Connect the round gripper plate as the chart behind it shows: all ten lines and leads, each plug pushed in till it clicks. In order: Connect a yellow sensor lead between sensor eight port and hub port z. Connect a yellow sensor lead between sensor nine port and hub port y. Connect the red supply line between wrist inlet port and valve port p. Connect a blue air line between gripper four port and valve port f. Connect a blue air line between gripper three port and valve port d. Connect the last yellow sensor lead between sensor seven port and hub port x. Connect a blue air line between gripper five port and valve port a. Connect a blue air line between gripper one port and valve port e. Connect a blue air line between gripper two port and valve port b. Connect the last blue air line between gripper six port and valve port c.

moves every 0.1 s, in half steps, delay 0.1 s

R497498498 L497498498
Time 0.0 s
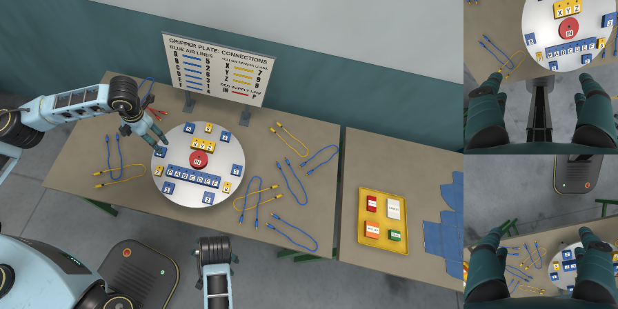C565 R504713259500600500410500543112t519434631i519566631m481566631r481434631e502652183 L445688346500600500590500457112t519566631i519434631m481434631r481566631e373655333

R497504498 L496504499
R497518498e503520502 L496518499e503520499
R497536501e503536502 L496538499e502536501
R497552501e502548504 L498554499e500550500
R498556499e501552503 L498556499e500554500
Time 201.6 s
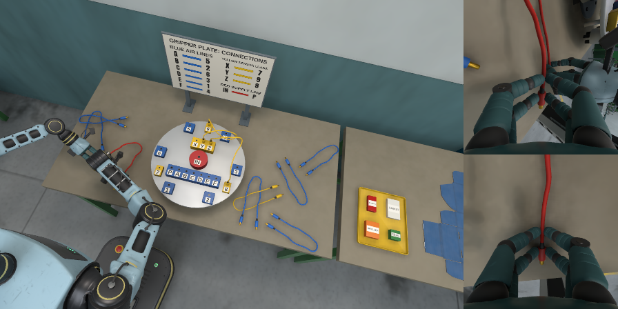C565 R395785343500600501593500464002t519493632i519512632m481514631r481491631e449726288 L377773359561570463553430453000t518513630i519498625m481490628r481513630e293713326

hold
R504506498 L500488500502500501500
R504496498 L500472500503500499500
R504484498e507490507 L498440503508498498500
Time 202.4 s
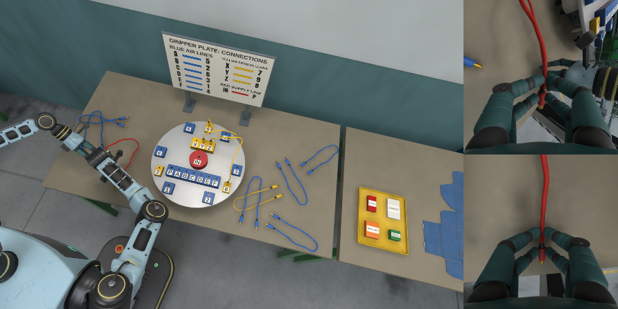C565 R396781343500600500593500464002t519493632i519512632m481513631r481491631e451724289 L376756361563572471553433448000t518513630i519498625m481491628r481513630e285704323

R516462498504496498500 L487350508526496491500
R534446499508492498500 L492350509528498487500e469446481
R554428498516490498500 L497354508529498486500
R574410497522484496500 L507372504531500487500
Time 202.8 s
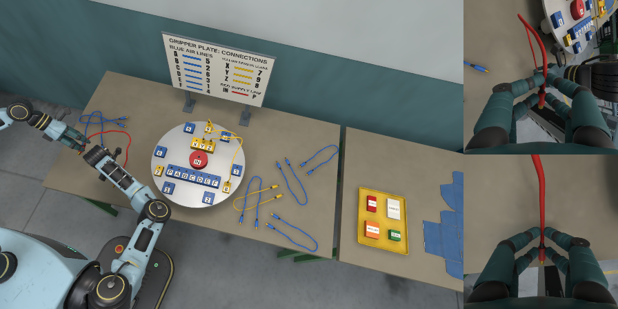C565 R399773343501600504594501467002t519493632i519512632m481513631r481491631e457722289 L374730363567572484551440438000t518513630i519498625m481490628r481513630e279695320

R588398499527482496500 L514396500531500487500
R596392498528480495500e598462477 L520422499528502487500
R600392498529478496500e598456470 L526444498525502488500
R602392499529478496500 L529462496522504489500
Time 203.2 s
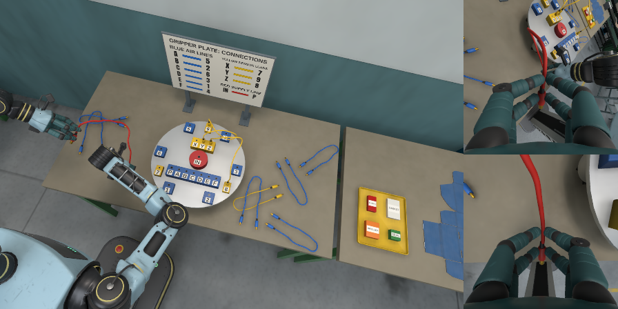C565 R414755344501598521597504478002t519493632i519512632m481513631r481491631e475716285 L376712364572569497546448428000t518513630i519498625m481490628r481513630e278691319

R602392499531478497500 L532474495522504489500
R602392499533480498500 L537484491523504487500
R602392499536480500500 L542492492525506488500
R600392503539480500500 L551504489526506486500
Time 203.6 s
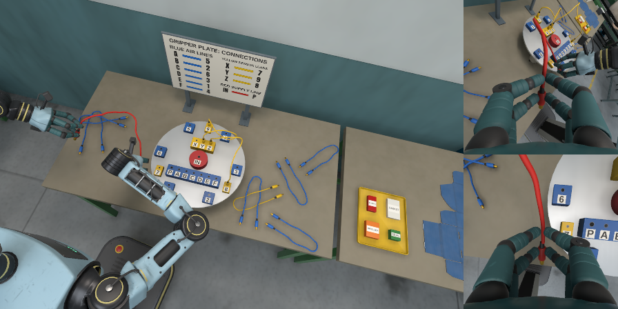C565 R432736344498592540599506491002t519493632i519512632m481513631r481491631e490710275 L382708363577564504541456420000t518513630i519498625m481490628r481513630e278692319

R598392506543480500500e574464412 L558514489527508485500
R594392508550480500500 L568522486528508483500
R589394512557482502500 L576526484531508480500
R581400516563482504500 L586530481530508477500
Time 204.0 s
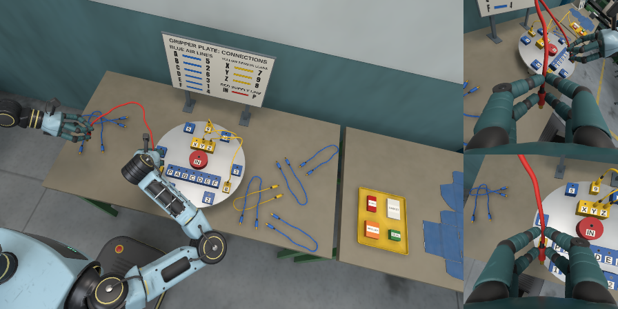C565 R448717346492577563600507505002t519493632i519512632m481513631r481491631e502704258 L393710362583555510534466412000t518513630i519498625m481490628r481513630e281695322

R573408521566484506500 L593534476531508475500
R565424525570486507500 L606538475531506473500
R561444527572488508500 L617540471530506470500
R560474526565492508500 L625542466527504468500
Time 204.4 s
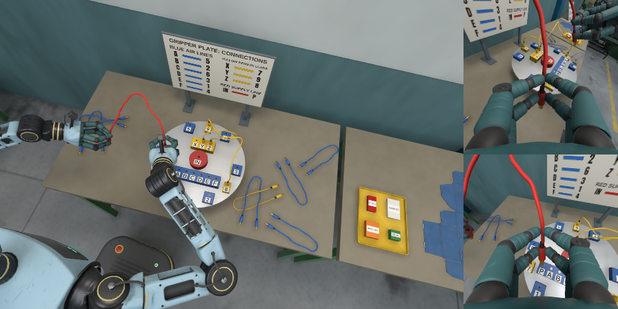C565 R460701351482547586598506517002t519493632i519512632m481513631r481491631e507703240 L410716359590540515525479406000t519513630i519498625m481491628r481513630e290705327

R560504522556494507500 L628542464525502466500i500519489
R564544517545498504500 L628544464522500467500m500528484
R567578512537500503500 L625546466521498469500
R566608509528504502500 L611546469517498471500
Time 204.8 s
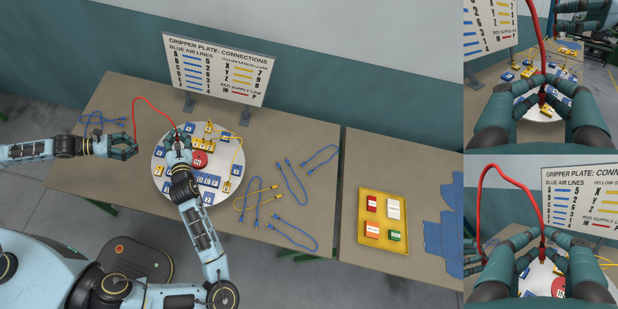C565 R471702355478517596598503522002t519493632i519512632m481513631r481491631e507706230 L433723353597519518520489403000t519512630i519498625m481491629r481513631e308724328

R563626507520506499500 L597546474514498476500t500480490m500528483r500467480
R555636508514508497500 L578550481512500482500
R545636512511506498500 L562556487509500487500
R528620512 L540562491
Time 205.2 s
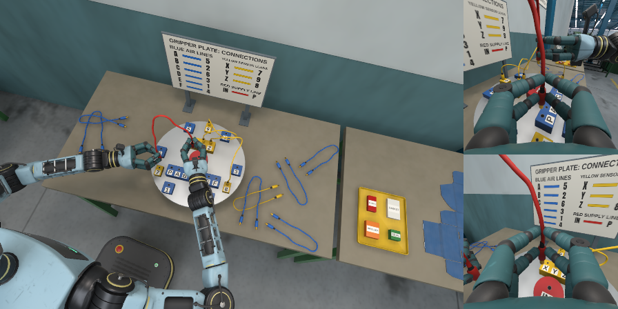C565 R483724357481505598598500519002t519493632i519512632m481513631r481491631e502718228 L450731349598504519519495402000t519512630i519498625m481491629r481514631e323735322

R511598512 L521564497
R500568507500502500500 L507554500
R497544505 L501538498
R496522499 L497520498
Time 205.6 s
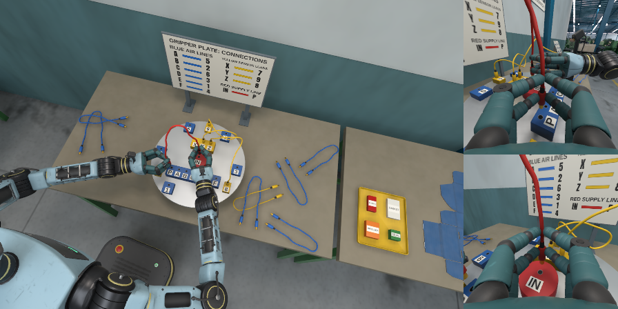C565 R485740359482503598598499518002t519493632i519511632m481513631r481491631e498724230 L455741349598501519519496402000t519512630i519498625m481491629r481514631e326738320

hold
hold
hold
hold
L498498499
